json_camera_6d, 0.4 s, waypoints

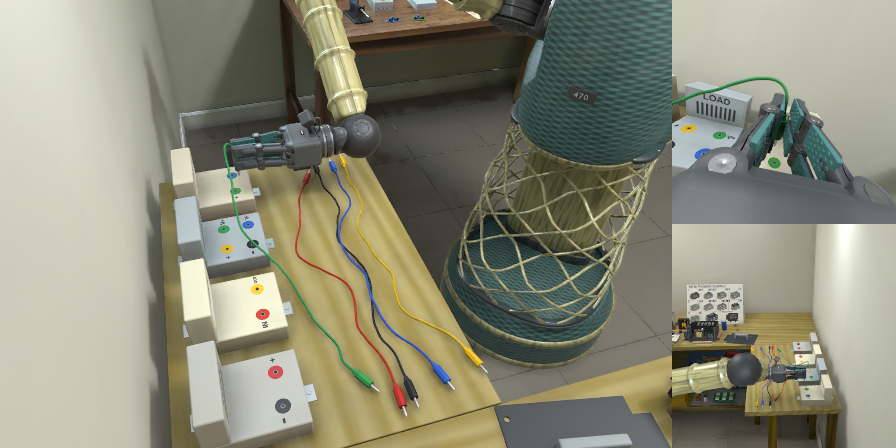R -178 -132 970, -97 18 -19, -26 -65 71, 11. Base. Camera 688, 0 -73 -68
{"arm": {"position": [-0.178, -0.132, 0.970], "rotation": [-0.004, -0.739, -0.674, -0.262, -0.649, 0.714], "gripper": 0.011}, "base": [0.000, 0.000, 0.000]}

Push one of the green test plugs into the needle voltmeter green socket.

{"arm": {"position": [-0.187, -0.120, 0.979], "rotation": [-0.003, -0.740, -0.672, -0.262, -0.648, 0.715], "gripper": 0.000}, "base": [0.000, 0.000, 0.000]}
